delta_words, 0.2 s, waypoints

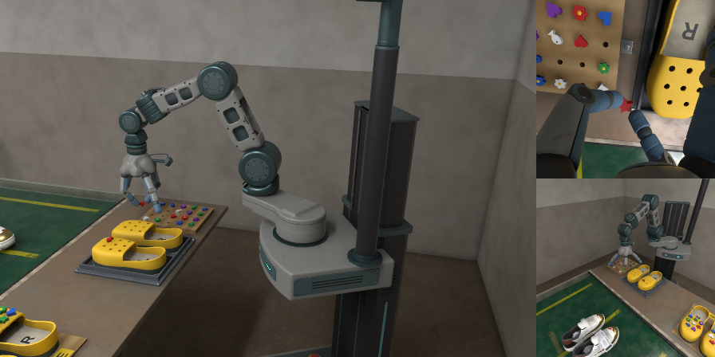R -390 628 1360, 0 100 0, -78 0 -62, 17, tips 0 -18 157, 117 0 143, 0 19 157, -117 0 143. Base. Camera 722, 1 37 93, 100 -2 0

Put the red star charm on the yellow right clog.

R left 4 down 1 near 69 ccw 13 close 3t500501500i501500500m500499500r500500500 B500500500
